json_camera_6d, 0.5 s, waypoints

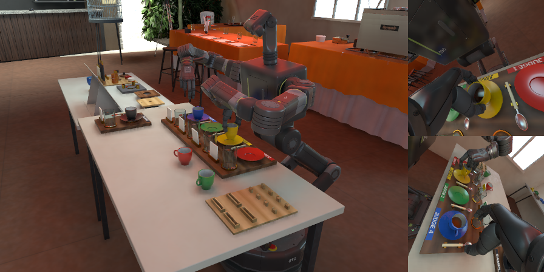R -68 -216 1644, -1 91 41, 10 41 -91, 74, tips 14 2 124, 24 91 125, 6 92 126, -10 41 66, -21 39 59. L 116 -37 1383, -1 92 40, -72 27 -64, 50, tips 15 -14 124, 24 -79 126, 6 -79 125, -11 -42 56, -22 -42 51. Base. Camera 622, 1 -91 -40
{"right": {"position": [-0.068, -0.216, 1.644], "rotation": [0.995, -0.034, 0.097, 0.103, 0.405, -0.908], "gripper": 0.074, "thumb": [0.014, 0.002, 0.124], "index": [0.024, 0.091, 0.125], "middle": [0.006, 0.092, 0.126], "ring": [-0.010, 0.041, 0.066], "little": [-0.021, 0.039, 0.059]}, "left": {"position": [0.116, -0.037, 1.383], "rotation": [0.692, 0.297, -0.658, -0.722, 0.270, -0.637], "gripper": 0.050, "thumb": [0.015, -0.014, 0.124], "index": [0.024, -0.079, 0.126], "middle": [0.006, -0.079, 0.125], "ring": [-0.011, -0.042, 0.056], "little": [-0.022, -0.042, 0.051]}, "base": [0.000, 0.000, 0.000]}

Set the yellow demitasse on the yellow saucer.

{"right": {"position": [-0.067, -0.216, 1.643], "rotation": [0.995, -0.034, 0.097, 0.103, 0.405, -0.909], "gripper": 0.074, "thumb": [0.015, 0.002, 0.124], "index": [0.024, 0.091, 0.125], "middle": [0.006, 0.092, 0.126], "ring": [-0.010, 0.041, 0.066], "little": [-0.021, 0.039, 0.059]}, "left": {"position": [0.111, -0.030, 1.395], "rotation": [0.682, 0.305, -0.665, -0.731, 0.266, -0.628], "gripper": 0.036, "thumb": [0.016, -0.025, 0.123], "index": [0.023, -0.074, 0.125], "middle": [0.006, -0.073, 0.124], "ring": [-0.011, -0.042, 0.056], "little": [-0.022, -0.042, 0.051]}, "base": [0.000, 0.000, 0.000]}
